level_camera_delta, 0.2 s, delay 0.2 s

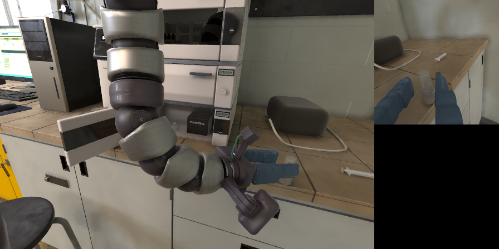R 264 251 368, 93 17 33, 33 0 -94, 46. Camera 312, 1 36 93, 100 -4 0

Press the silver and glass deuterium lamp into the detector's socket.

R521503516500499500500
